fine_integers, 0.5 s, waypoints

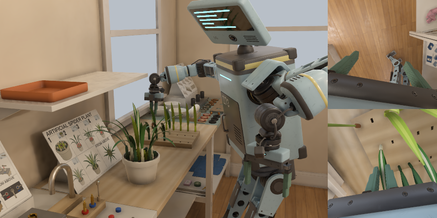R 388 -605 171, 6 8 -99, -88 47 -1, 15. L 137 524 227, -1 2 -100, 63 -78 -2, 110. Base. Camera 517 1375 686, -9 -97 -24, -99 10 -2
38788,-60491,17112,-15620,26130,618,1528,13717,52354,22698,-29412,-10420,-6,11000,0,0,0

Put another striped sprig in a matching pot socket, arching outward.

38635,-60246,20318,-15977,25935,650,842,13713,52362,22696,-29412,-10421,-7,11000,1,-4,-1
